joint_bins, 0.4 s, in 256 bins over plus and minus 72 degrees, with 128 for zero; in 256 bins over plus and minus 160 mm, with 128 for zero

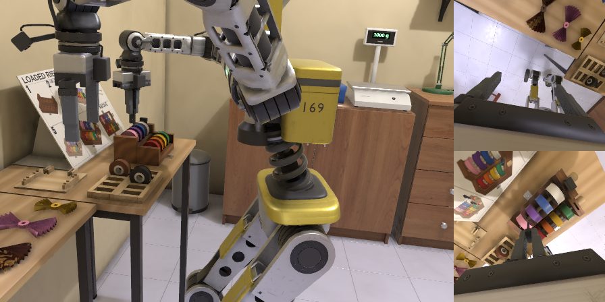R joints 101 76 -96 113 -86 93 -103, 384 -351 161, 1 0 -100, -65 -76 0, 11. L joints -28 131 43 117 125 -80 49, 362 233 269, 0 0 -100, 0 -100 0, 110. Torso joints 366. Base. Camera 160 914 458, -6 -95 -31, -100 4 6

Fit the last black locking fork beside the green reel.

127 148 130 133 126 131 85 0 128 128 128 128 128 128 128 255 128 128 128 128
